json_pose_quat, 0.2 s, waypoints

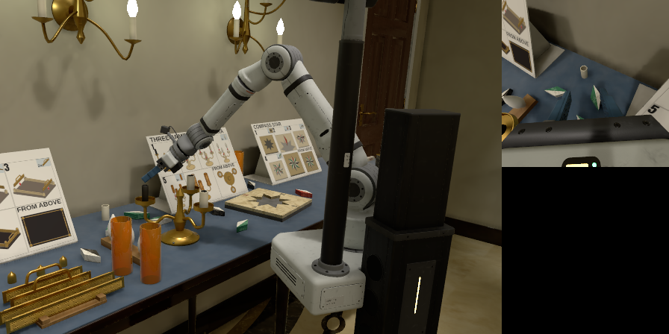R 540 498 944, 32 69 -65, 91 -41 1, 50. Base. Camera -933 681 1333, 91 -34 -23, -34 -94 4
{"arm": {"position": [0.540, 0.498, 0.944], "rotation": [0.226, -0.761, -0.495, -0.354], "gripper": 0.050}, "base": [0.000, 0.000, 0.000]}

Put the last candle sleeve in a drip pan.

{"arm": {"position": [0.559, 0.539, 0.908], "rotation": [0.225, -0.760, -0.503, -0.344]}}
